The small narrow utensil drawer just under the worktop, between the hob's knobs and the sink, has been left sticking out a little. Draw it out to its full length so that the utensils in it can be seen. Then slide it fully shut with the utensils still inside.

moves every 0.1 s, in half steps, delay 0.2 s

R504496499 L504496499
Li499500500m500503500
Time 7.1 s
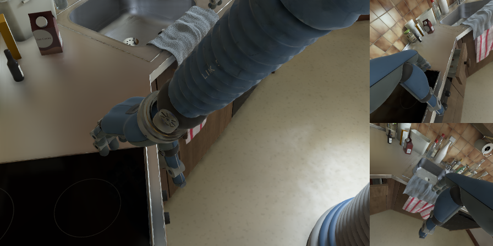C548 R537650498500600500423500564153t526483696i537667699m507668700r478668694e651525517 L476669379500600500577500436154t526517696i537333698m507332700r478331694e553516316

Li496500500m500531498r500517502
Li493500499m501569477r500566490
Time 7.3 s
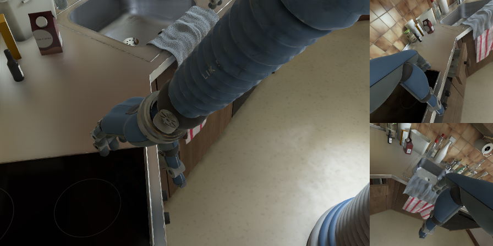C548 R537650498500600500423500564153t526483696i537667699m507668700r478668694e651525517 L476669379500600500577500436154t526517696i537333698m507332700r478331694e554516316

Li492500499m503585440r502593454
R504498501 Li494500499m503561433r504579417
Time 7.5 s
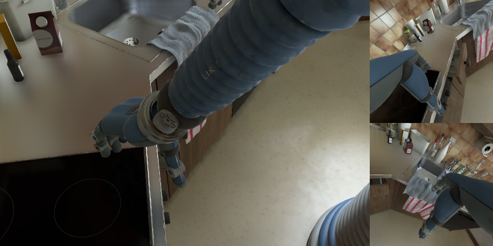C548 R537650498500600500423500564153t526483696i537667699m507668700r478668694e651525517 L476669379500600500577500436148t526517696i534333698m507353699r478343695e554516316

Lm503526453r504536427
hold
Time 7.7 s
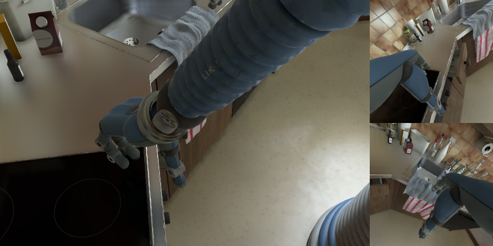C548 R537650498500600500423500564153t526483696i537667699m507668700r478668694e651525517 L476669379500600500577500436116t526517696i529333698m509417657r479417665e554516316

Lm500502490r500500489
Lm500500492r500500497
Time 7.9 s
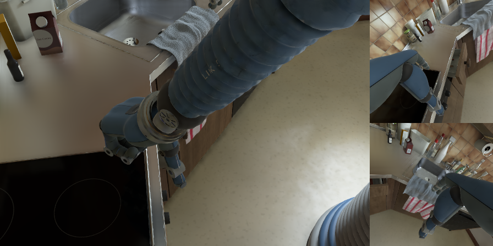C548 R537650498500600500423500564153t526483696i537667699m507668700r478668694e651525517 L476669379500600500577500436110t527518696i527334697m510429628r482436612e554516316

hold
Lm500500498
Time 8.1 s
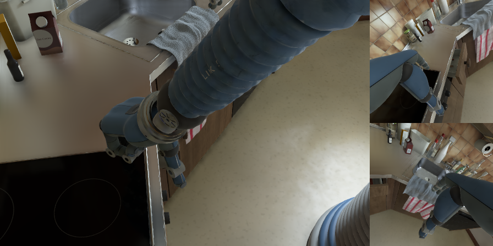C548 R537650498500600500423500564153t526483696i537667699m507668700r478668694e651525517 L476669379500600500577500436110t527518696i527334697m511430623r482436608e554516316

hold
L507492504499502502500t500492502i499517503
L512486509497502505500t500488502i499520503
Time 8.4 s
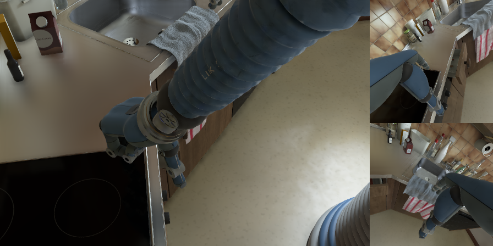C548 R537650498500600500423500564153t526483696i537667699m507668700r478668694e651525517 L476669379500600500577500436110t527518696i527334697m511430620r482436607e554516316

L525478519494506510500i500517501
L542468531492512516500t500488500i500511500
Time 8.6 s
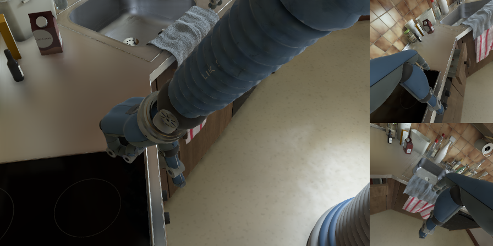C548 R537650498500600500423500564153t526483696i537667699m507668700r478668694e651525517 L476669379500600500577500436100t527513698i526343699m510430620r482436607e554516316

L563466549487518524500t500490500i500510500e516434638
L580470567484522528500t500490500i500512500e521434666
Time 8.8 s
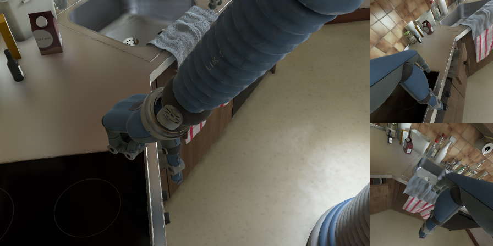C548 R537650498500600500423500564153t526483696i537667699m507668700r478668694e651525517 L477668381497600499576501435088t527506698i527354700m510430620r482436607e554513319

L591484581481526531500t500490500i500511500e518450681
L597502588477528534500t500490500i500511500e512476688
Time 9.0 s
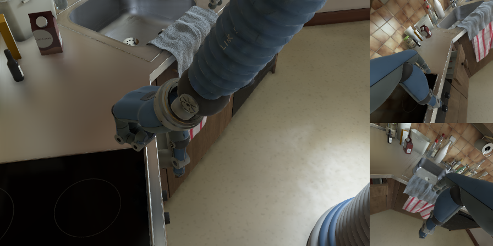C548 R537650498501600500423500564153t526483696i537667699m507668700r478668694e651525517 L481665384491600497573505431077t527498698i526361700m510430620r482436607e556507328

L598524592476530537500t500490500i500505500e505504704
L596544592476530537500t500491500i500505500e501534722
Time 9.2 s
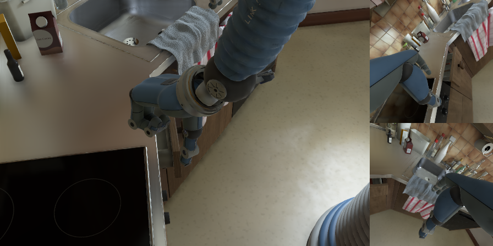C548 R537650498500600500423500564153t526483696i537667699m507668700r478668694e651525517 L487664390481598493568508427067t527492698i526368700m510430620r482436607e558502342

L590560592476530539500t500490500i500504500e499564730
L585572591476530539500t500490500
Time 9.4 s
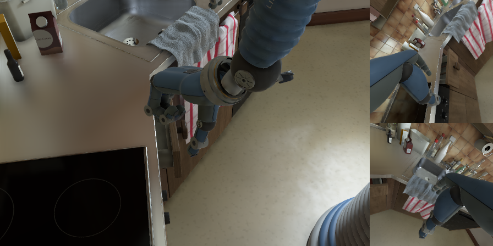C548 R537650498500600500423500564153t526483696i537667699m507668700r478668694e651525517 L494665397471595489561509421059t527486698i526372700m510430620r482436607e560500356

L579580590476530539500t500500499i500503500
L572588588476532539500t500492499i501512499m500500497r500500497
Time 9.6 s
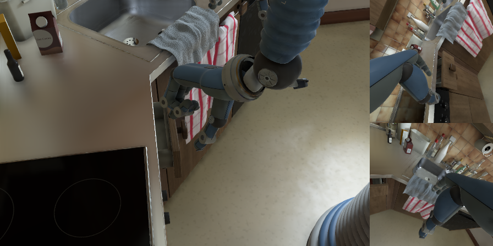C548 R537650498500600500423500564153t526483696i537667699m507668700r478668694e651525516 L499669404460591486554511417052t527480698i527375700m511430620r482436607e560502374

L566594587478532536500t500497500i500501500m500500501r500499500
L559600585478532538500t500491500i500506499m500500499r500500498
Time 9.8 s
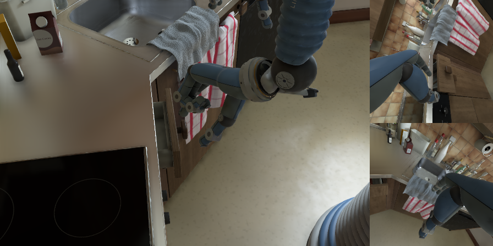C548 R537650498500600500423500564153t526483696i537667699m507668700r478668694e651525516 L504675410450585483547510412049t527478698i527376700m511430619r482436607e561510391

L548604583478532538500t500500501i499494500m500500502r500500502
L537606580478530538500t500501500
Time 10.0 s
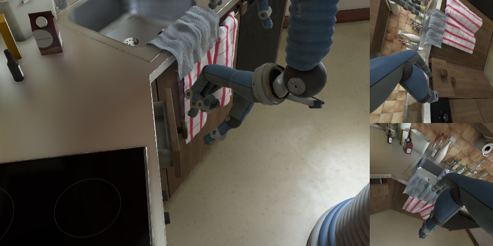C548 R537650498500600500423500564153t526483696i537667699m507668700r478668694e651525516 L508682417440578483538509408042t527474698i527380700m511430619r482435605e562520407

L522602575480530536500
L505590565481526533500e510646561
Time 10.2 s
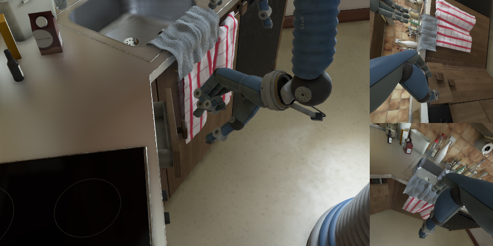C548 R537650498500600500423500564153t526483696i537667699m507668700r478668694e651525516 L511689423431571484530507405042t527472698i527379699m511430619r482435606e565533420

L489570550486522528500e487610522
L479546534491516521500e477574499
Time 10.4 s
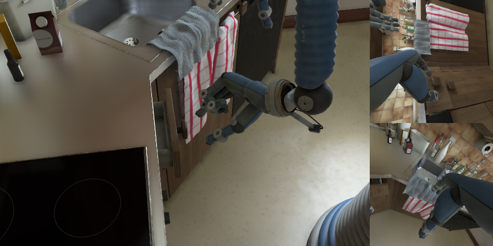C548 R537650498500600500423500564153t526483696i537667699m507668700r478668694e651525516 L512697429424563485522504403045t527474698i526376700m511430620r482435607e568546430

L477524518495512512500
L485510508497508505500
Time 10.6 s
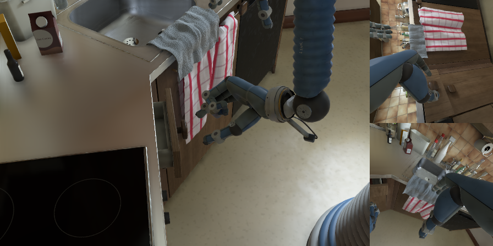C548 R537650498500600500423500564153t526483696i537667699m507668700r478668694e651525516 L511702433418556487517501401045t527474698i526376700m511430620r482435607e569556433

hold
hold
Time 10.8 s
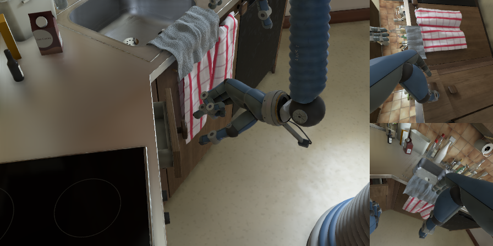C548 R537650498500600500423500564153t526483696i537667699m507668700r478668694e651525516 L509704434416553488514500401045t527474698i526376700m511430620r482435607e567561433

hold
hold
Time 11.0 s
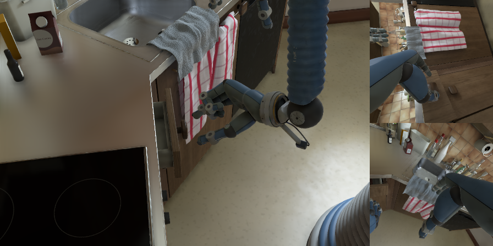C548 R537650498500600500423500564153t526483696i537667699m507668700r478668694e651525516 L508704435416553489513500401045t527474698i526376700m511430620r482435607e567561433

hold
hold
L504494499
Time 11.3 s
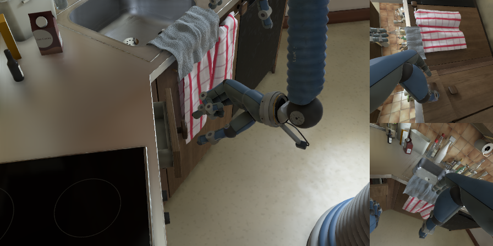C548 R537650498500600500423500564153t526483696i537667699m507668700r478668694e651525516 L508705435416553489512500401045t527474698i526376700m511430620r482435607e567561433

L504492499
hold
hold
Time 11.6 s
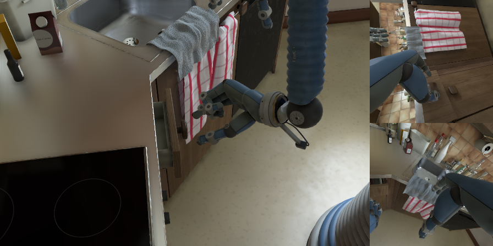C548 R537650498500600500423500564153t526483696i537667699m507668700r478668694e651525516 L508704434416553489512500401045t527474698i526376700m511430620r482435607e566561433

hold
hold
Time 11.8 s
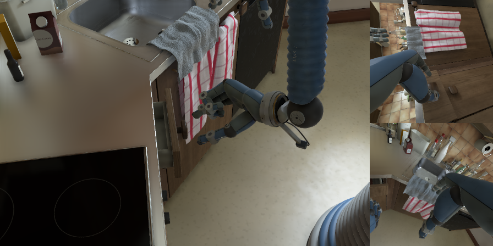C548 R537650498500600500423500564153t526483696i537667699m507668700r478668694e651525516 L508704434416553490512500401045t527474698i526376700m511430620r482435607e567561433

L494498499t500498500i500502500
L483500498t500495500i500504500
L464502496t500493500i500503500m500500499r500500499
L451504493t500488499i501507499m500500496r500500496
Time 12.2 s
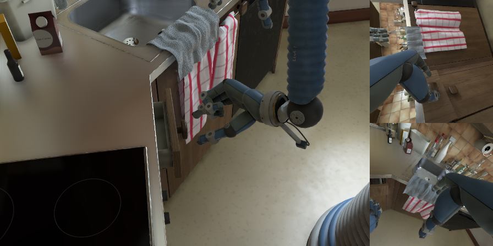C548 R537650498500600500423500564153t526483696i537667699m507668700r478668694e651525516 L508704434416553490512500401044t527474698i526377700m511430620r482435607e567561433

L445502493500498502500t500497500i500505500m500499500r500500499
L447498492t500498500m500500502r500500501
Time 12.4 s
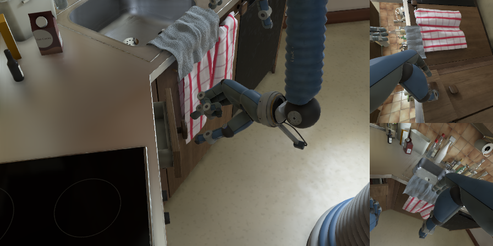C548 R537650498500600500423500564153t526483696i537667699m507668700r478668694e651525516 L506704434416553489512500401039t527470698i527379700m511430620r482435607e566561432

L460496495i500502501
L472494496500500500500t500497500i500501500m500500501
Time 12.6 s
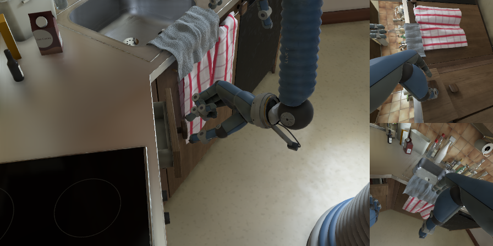C548 R537650498500600500423500564153t526483696i537667699m507668700r478668694e651525516 L501705434416553489513500401031t527464698i527383699m511430617r482435604e564562431

Lt500492499i500506499m500500497r500500497
Lt500498500i500503500m500499500r500501500
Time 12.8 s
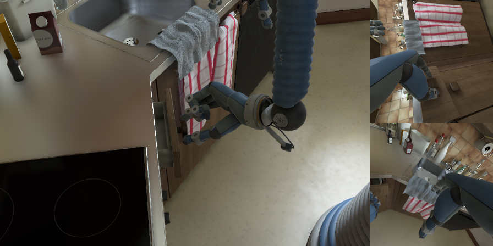C548 R537650498500600500423500564153t526483696i537667699m507668700r478668694e651525516 L498705433416553489513500401032t527465698i527383700m511430620r482435606e563562430

Lt500496499i500506499m500500498r500500498
Lt500499501i500502501m500500502r500500502
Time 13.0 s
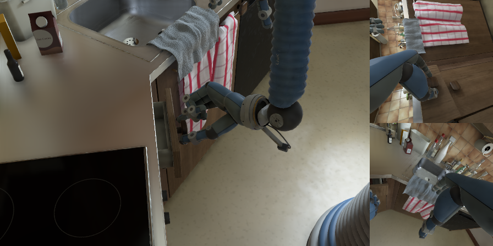C548 R537650498500600500423500564153t526483696i537667699m507668700r478668694e651525516 L496705433416553489513500401028t527462698i527385700m511430619r482435606e563561429

Lt500498500i500504500
Lt500498501
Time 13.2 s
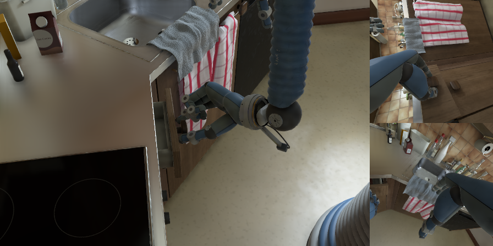C548 R537650498500600500423500564153t526483696i537667699m507668700r478668694e651525516 L495705433416553489513500401026t527460697i527387700m511430618r482436605e562561429

Lt500501500i501505500
hold
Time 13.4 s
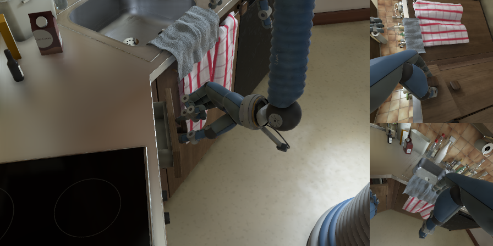C548 R537650498500600500423500564153t526483696i537667699m507668700r478668694e651525516 L495705433416553489513500401024t527459698i527389700m511431619r482436606e562561429

Lt500499500i499500500
Lt501489498i501509498m500500498r500500498
Lt502478495i503519495m500501495r500500495
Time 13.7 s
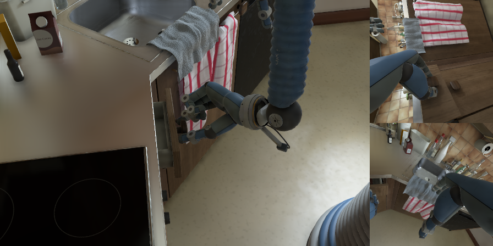C548 R537650498500600500423500564153t526483696i537667699m507668700r478668694e651525516 L495705433416553489513500401023t527460698i528392700m511430619r482436606e562561429

Lt502471492i504527492m500501495
Lm500500495r500500495
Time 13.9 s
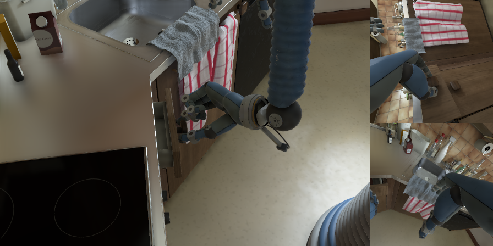C548 R537650498500600500423500564153t526483696i537667699m507668700r478668694e651525516 L495705433416553489513500401020t527458698i528392700m511430618r482435605e562561429

Lt502472492i504527492m500500495r500500495
Lm500500495
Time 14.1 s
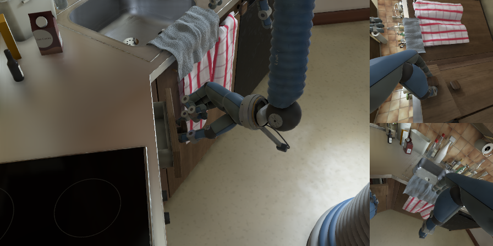C548 R537650498500600500423500564153t526483696i537667699m507668700r478668694e651525516 L495705433416553489513500401018t527456697i528393699m511431615r482435602e562561429

Lm500500495r500499496
Lm500500495r500499496
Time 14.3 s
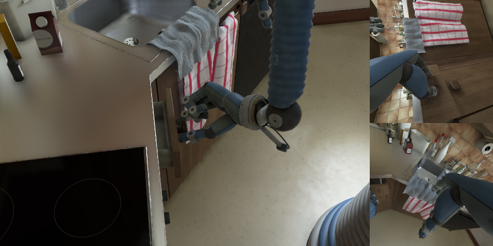C548 R537650498500600500423500564153t526483696i537667699m507668700r478668694e651525516 L495705433416553489513500401018t527456697i528393699m511431611r482435598e562561429

Lm500500495r500499496
Lm500500495r500499496
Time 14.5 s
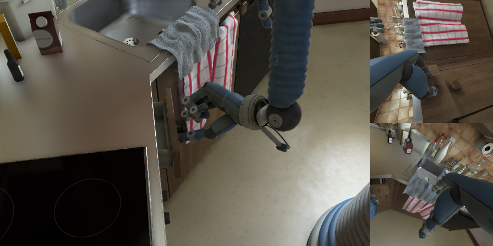C548 R537650498500600500423500564153t526483696i537667699m507668700r478668694e651525516 L495705433416553489513500401018t527456697i528393699m511431608r482435596e562561429

hold
L509496502m500498498r500498498
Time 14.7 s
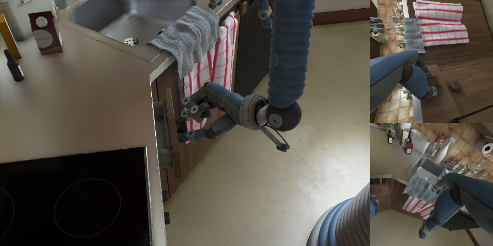C548 R537650498500600500423500564153t526483696i537667699m507668700r478668694e651525516 L495705433416553489513500401018t527456697i528393699m511431605r482434594e562561429

L517496502
L534496506m500498499r500498498
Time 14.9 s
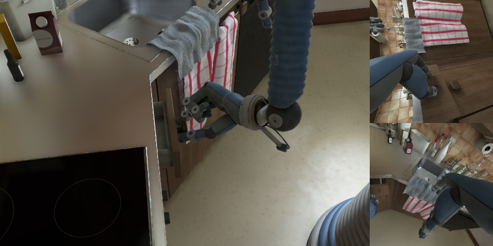C548 R537650498500600500423500564153t526483696i537667699m507668700r478668694e651525516 L495705433416553489513500401018t527456697i528393699m511431603r482434592e562561429

L558496509
L585496513
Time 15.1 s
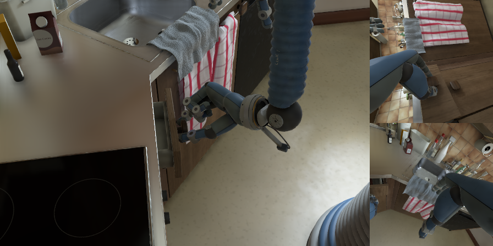C548 R537650498500600500423500564153t526483696i537667699m507668700r478668694e651525516 L496705433416553489513500401019t527456697i528393699m511429602r482432591e562561429

L610496515
L630498519e535514533
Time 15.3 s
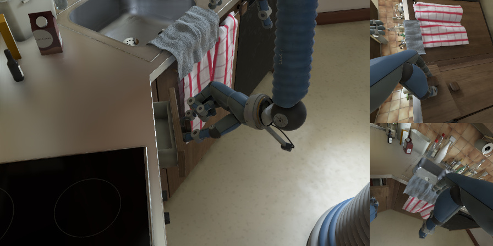C548 R537650498500600500423500564153t526483696i537667699m507668700r478668694e651525516 L500705433416553489513500401020t527456698i528393699m511428602r482431590e563561430

L642498520e516514517
L649498520e511514514
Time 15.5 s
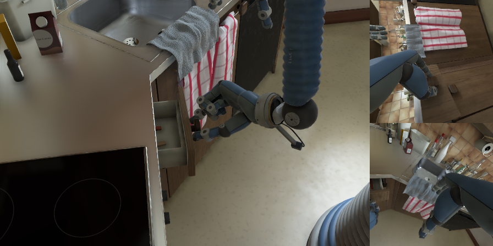C548 R537650498500600500423500564153t526483696i537667699m507668700r478668694e651525516 L507705434416553489513500401020t527456698i528393699m511428602r482431590e566562432

L651498520e511520514
L651498520e501528506
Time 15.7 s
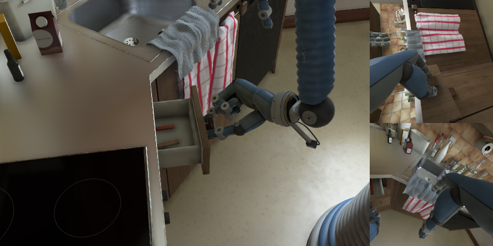C548 R537650498500600500423500564153t526483696i537667699m507668700r478668694e651525516 L518705436416553489513500401020t527456698i528393699m511428602r482431590e568563435

L651498520e506538509
L651498520e517538519
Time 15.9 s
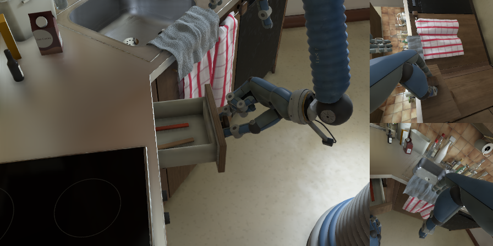C548 R537650498500600500423500564153t526483696i537667699m507668700r478668694e651525516 L528705437416553489514500401020t527456698i528393699m511428602r482431590e569564435

L651498520e534544531
L651498520e541546535
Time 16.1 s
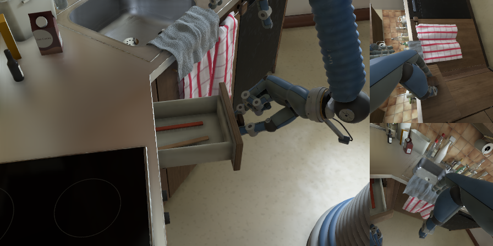C548 R537650498500600500423500564153t526483696i537667699m507668700r478668694e651525516 L539705439416552489514500401020t526456698i528393699m511428602r482431590e569567436

L651498520e523560519
L640498518e520562514
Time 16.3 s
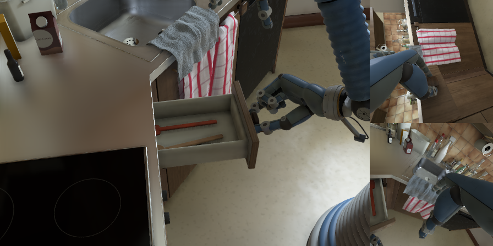C548 R537650498500600500423500564153t526483696i537667699m507668700r478668694e651525516 L550705440416553489514500401020t526456698i528393699m511428602r482431590e571570438

L627498515e520556514
L606498514e529546518
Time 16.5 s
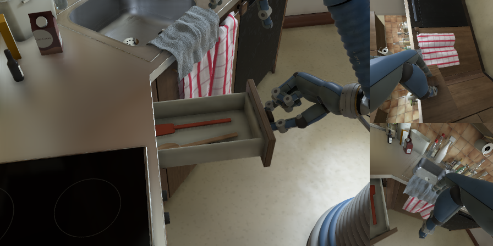C548 R537650498500600500423500564153t526483696i537667699m507668700r478668694e650525516 L561705442416553489514500401020t526456698i528393699m511428602r482431590e574574440

L585498511
L565498507
